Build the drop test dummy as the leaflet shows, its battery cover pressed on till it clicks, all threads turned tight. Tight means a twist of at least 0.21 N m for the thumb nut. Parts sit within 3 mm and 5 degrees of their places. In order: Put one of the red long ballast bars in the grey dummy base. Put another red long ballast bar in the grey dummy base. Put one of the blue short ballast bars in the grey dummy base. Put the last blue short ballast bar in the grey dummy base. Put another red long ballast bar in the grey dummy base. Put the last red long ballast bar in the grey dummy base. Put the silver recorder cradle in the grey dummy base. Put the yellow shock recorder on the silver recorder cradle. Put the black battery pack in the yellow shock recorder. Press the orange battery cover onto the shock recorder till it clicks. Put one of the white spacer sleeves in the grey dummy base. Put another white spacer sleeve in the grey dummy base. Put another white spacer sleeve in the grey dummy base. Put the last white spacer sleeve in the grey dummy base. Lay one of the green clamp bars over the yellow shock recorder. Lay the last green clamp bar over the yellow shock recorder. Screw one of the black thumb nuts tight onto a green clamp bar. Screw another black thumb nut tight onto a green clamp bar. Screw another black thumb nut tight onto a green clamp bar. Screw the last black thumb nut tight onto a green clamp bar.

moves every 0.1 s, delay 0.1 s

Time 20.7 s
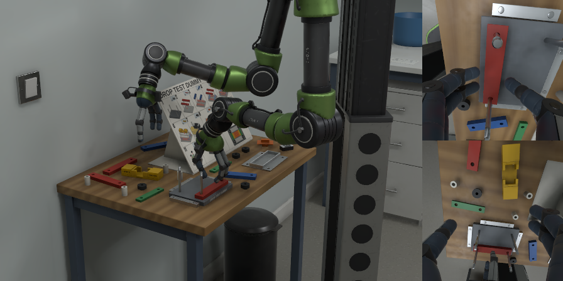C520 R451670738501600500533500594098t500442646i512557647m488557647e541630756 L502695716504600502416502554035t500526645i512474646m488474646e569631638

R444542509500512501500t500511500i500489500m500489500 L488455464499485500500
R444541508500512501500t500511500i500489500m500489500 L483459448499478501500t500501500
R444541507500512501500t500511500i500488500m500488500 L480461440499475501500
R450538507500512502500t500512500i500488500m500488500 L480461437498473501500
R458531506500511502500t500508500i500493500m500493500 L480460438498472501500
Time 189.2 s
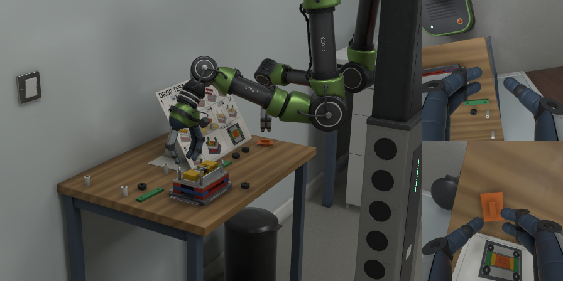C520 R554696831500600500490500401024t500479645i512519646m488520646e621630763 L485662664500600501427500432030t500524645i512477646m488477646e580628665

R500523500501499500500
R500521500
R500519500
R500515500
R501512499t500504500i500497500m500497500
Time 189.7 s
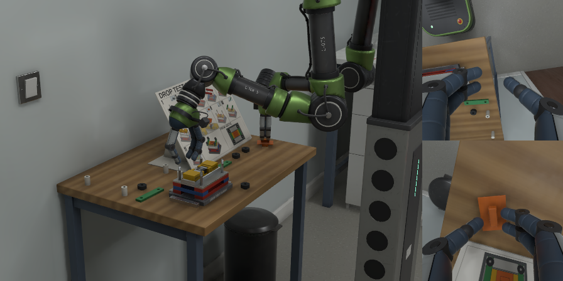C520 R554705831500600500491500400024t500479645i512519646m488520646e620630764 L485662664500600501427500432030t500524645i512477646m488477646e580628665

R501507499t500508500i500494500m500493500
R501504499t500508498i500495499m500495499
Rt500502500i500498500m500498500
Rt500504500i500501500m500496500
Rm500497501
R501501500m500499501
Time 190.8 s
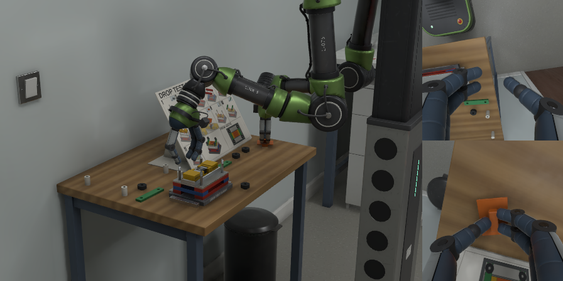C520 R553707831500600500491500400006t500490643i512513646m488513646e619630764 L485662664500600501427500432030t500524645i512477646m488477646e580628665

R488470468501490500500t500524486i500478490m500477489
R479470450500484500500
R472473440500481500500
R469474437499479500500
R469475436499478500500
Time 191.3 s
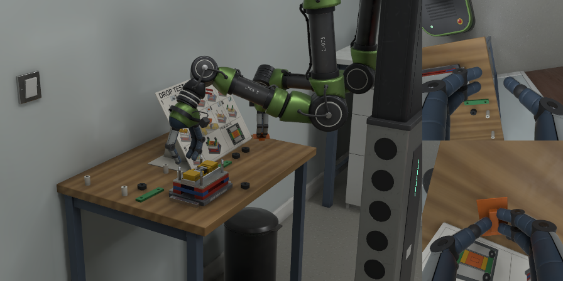C520 R548697818500600501505501400006t500491643i512513646m488513646e624630760 L485662664500600501427500432030t500524645i512477646m488477646e581628665

R472473437499478500500
R476470436499478500500
R479468436499479501500
R480468435499479501500
R477471435499479501500
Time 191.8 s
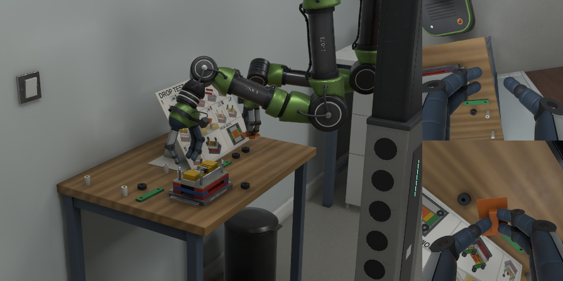C520 R536685792500600502535501407006t500491643i512513645m488513646e627630760 L484662664500600500427500432030t500524645i512477646m488477646e580628665

R472476435499479500500
R466482435499479500500
R462487436499480500500
R460491437499481500500
R458493438499483500500
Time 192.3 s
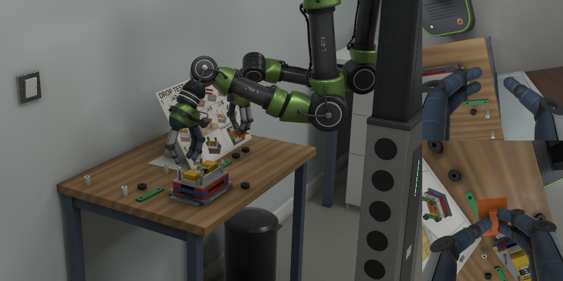C520 R524676765499600501561502421006t500491643i512513645m488513646e620630760 L485662664500600501427500432030t500524645i512477646m488477646e580628665

R458497438499485500500t500523487i500477489
R458499438499486500500
R458503439499487500500
R459506439499487500500
R464509444499489500500
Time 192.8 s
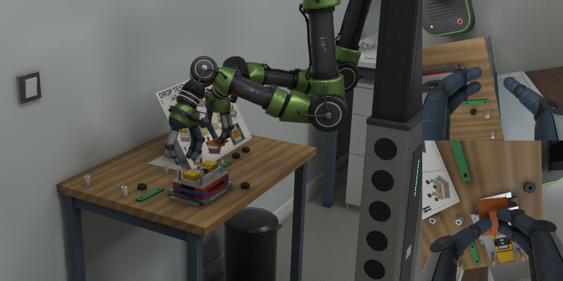C520 R506675740500600501577501437006t500490643i512513645m488513646e602627754 L485662664500600501427500432030t500524645i512477646m488477646e580628665

R473510453499491501500
R483509467499494501500
R493505482
hold
hold
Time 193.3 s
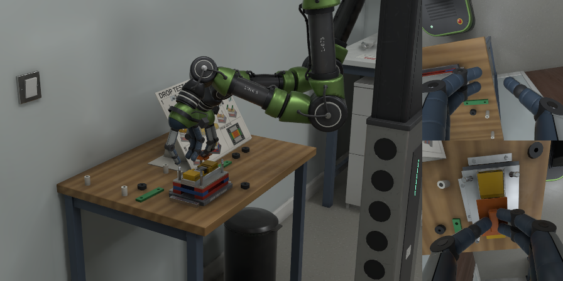C520 R495679722500600501584500446006t500490643i512513645m488513646e589622746 L484662664500600501427500432030t500524645i512477646m488477646e581628665

hold
hold
R500507501499500500500
R500514501
R500518502498501499500
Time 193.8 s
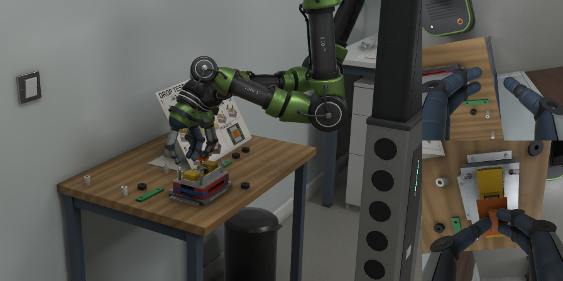C520 R495680721500600500585500447006t500490643i512513645m488513646e589622746 L485662664500600501427500432030t500524645i512477646m488477646e581628665

R501517502
R501512501t500522488i500477488
R501508501
R501505500
R501504500
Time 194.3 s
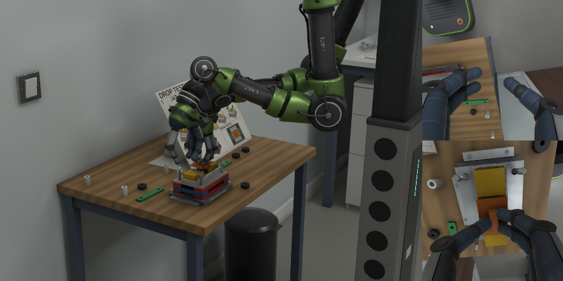C520 R494686722501600498584498446006t500490643i512513645m488513646e588622746 L484662664500600501427500432030t500524645i512477646m488477646e581628665

R501505500
R501505500
R501505501
R501504501
R501505501
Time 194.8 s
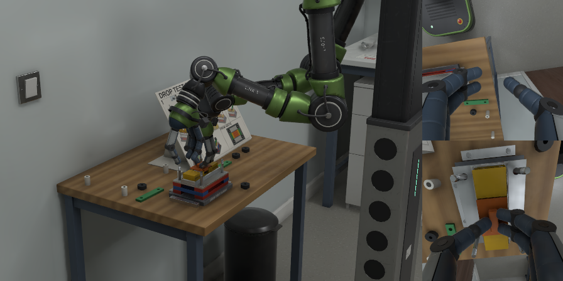C520 R494688722501600498584498446006t500490643i512513645m488513646e588621746 L485662664500600501427500432030t500524645i512477646m488477646e581628665

R501506500
R502507500
R502509500
R502510501
R501511501
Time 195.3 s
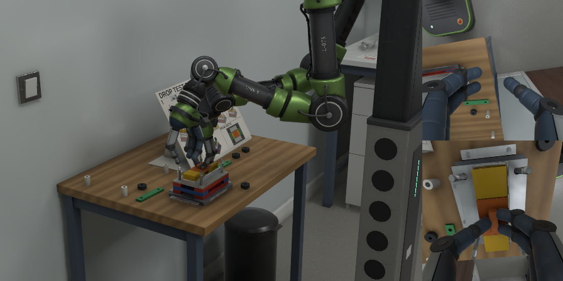C520 R494689722500600498584499446006t500490643i512513645m488513645e588621745 L485662664500600501427500432030t500524645i512477646m488477646e580628665

Rt500525485i500479491m500478490
R501510501
R501507501
R502503501
R502500501
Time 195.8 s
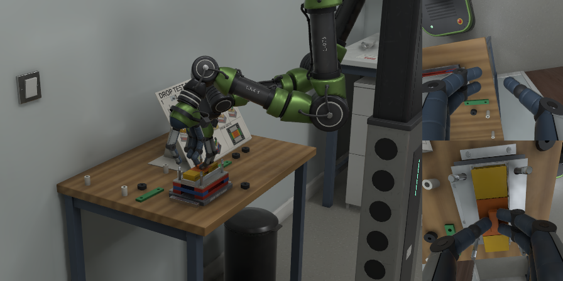C520 R494689722501600498584498446006t500490643i512513645m488513645e587621745 L485662664500600501427500432030t500524645i512477646m488477646e580628665

R502497501
R502496501
R502495501
R501495500
R501496500
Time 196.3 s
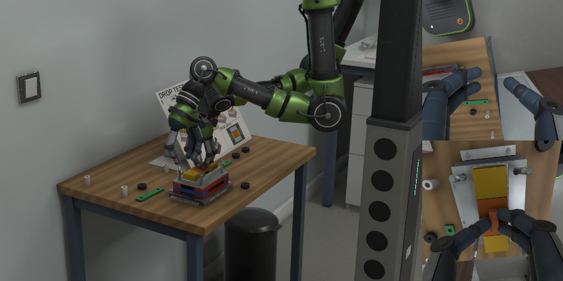C520 R494689722501600498584498446006t500491643i512513645m488513646e588621746 L484662664500600501427500432030t500524645i512477646m488477646e580629665

hold
hold
R501500500
R501502500
R501503500
Rt500519490i500483493m500483493
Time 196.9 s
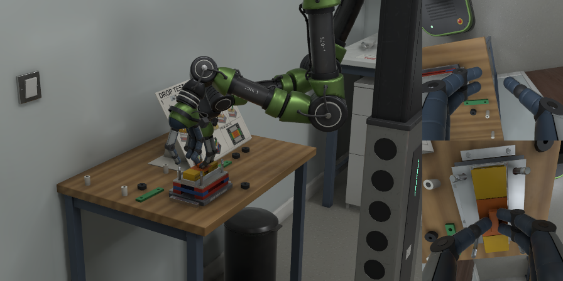C520 R494689722501600498584498446006t500491643i512513646m488513646e588621746 L484662664500600501427500432030t500524645i512477646m488477646e580628665

Rt500507497i500494498m500494498
Rt500499500i500501500m500501500
Rt500498500i500502500m500502500
Rt500498500i500503500m500503500
Rt500498500i500503500m500503500
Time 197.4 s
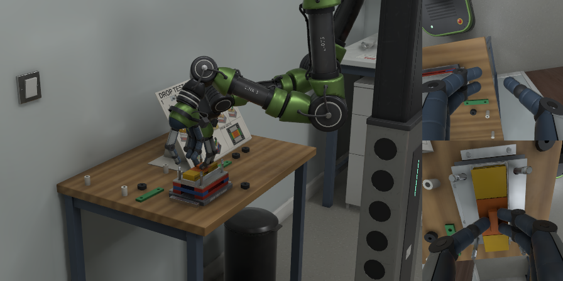C520 R494689722501600498584498446010t500488644i512515646m488515646e588621746 L484662664500600501427500432030t500524645i512477646m488477646e581628665

Ri500503500
Rt500499499m500502500
Rm500502500
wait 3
R504491504 L499500514500501500500t500498500m500501500
R508483510 L497501528500502500500t500494498i500504499m500504499
R517477525500501500500t500498501 L494505546501503499500t500498500i500501500m500502500
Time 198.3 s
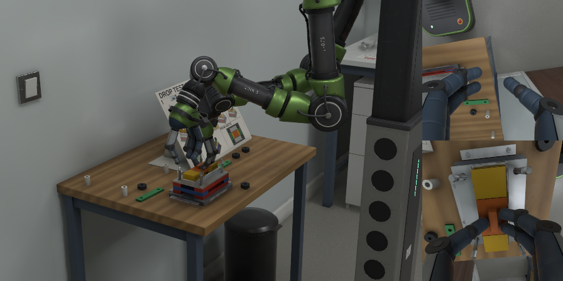C520 R494689722501600498584498446015t500486643i512518645m488518646e588621746 L484662665500600501427500432030t500524645i512477646m488477646e580629665

R526476541t500496502i500500501m500500501 L492508558501503499500t500494498i500505499m500505499
R532477552500502500500t500495502i500501501 L491513565502502498500t500502501i500499501m500499501
R534477556500502500500m500500501 L489516567
R535476556501503500500 L488519566502500498500
R535476556501503500500t500498501 L487520565m500499500
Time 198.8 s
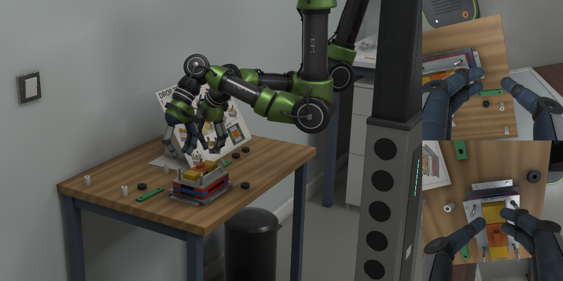C520 R504679737500600498583499444020t500482645i512519646m488518647e601627753 L481666687502600502425502434025t500521645i512479646m488479647e570630665

R536475555501503500500 L487520565502500499500t500501500
R537475554501503500500 L487519565502500499500
R537474554501504500500 L489517566
R537474552501504500500 L492517567502499499500
R532476544501504500500 L496518567502499499500
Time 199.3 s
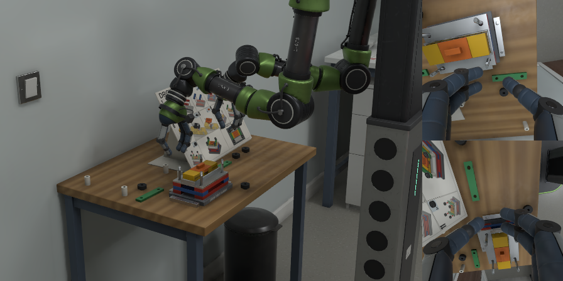C520 R518669760500600498581499441022t500480646i512519646m488519647e617630760 L475674715504600503425505434028t500523645i512478647m488478647e556629674

R525479533 L500522565
R515486519 L505530559501499499500
L507537552501499499500
L508539539
L506534526
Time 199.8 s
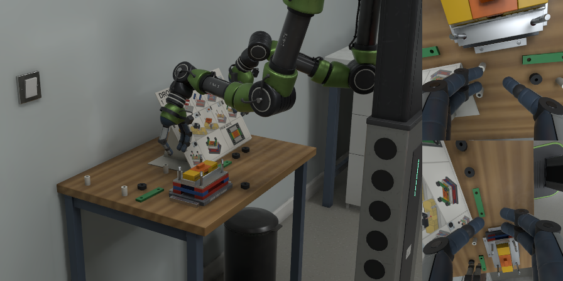C520 R527662773499600499578500438022t500480646i512519646m488519647e624630760 L475685741505600504426507433028t500523645i512478647m488478647e545625688

L505522514
L503510506501500500500
hold
hold
hold
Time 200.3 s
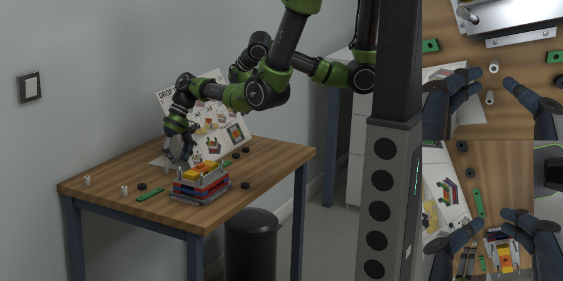C520 R527662773500600499578500438022t500480646i512519646m488519647e624630760 L476694748506600505426507433028t500523645i512478647m488478647e543623693

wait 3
L501499499
hold
hold
L501506498
L501514497
L501520497501500500500
